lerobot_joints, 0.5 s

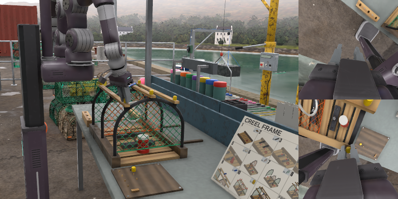R joints 68 -9 66 108 50 26 -142, 217 -370 311, 30 16 -94, 45 -89 0, 17. L joints 95 -13 35 110 0 48 -80, 36 469 470, 0 1 -100, 25 -97 -1, 40. Torso joints 894. Base. Camera -242 -1592 591, 41 88 -21, 91 -42 2
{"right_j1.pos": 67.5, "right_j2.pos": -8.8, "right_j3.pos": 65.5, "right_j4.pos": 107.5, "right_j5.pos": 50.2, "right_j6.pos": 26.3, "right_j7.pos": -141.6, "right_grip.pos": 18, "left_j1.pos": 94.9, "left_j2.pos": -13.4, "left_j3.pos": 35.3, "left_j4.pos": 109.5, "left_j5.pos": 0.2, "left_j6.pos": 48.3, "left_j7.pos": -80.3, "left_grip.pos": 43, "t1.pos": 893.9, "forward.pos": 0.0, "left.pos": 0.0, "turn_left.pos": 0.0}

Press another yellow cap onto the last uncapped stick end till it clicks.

{"right_j1.pos": 67.4, "right_j2.pos": -8.3, "right_j3.pos": 66.5, "right_j4.pos": 106.5, "right_j5.pos": 50.9, "right_j6.pos": 26.0, "right_j7.pos": -142.2, "right_grip.pos": 0, "left_j1.pos": 94.9, "left_j2.pos": -13.6, "left_j3.pos": 35.3, "left_j4.pos": 109.6, "left_j5.pos": 0.2, "left_j6.pos": 48.3, "left_j7.pos": -80.3, "left_grip.pos": 43, "t1.pos": 893.8, "forward.pos": 0.0, "left.pos": 0.0, "turn_left.pos": 0.0}
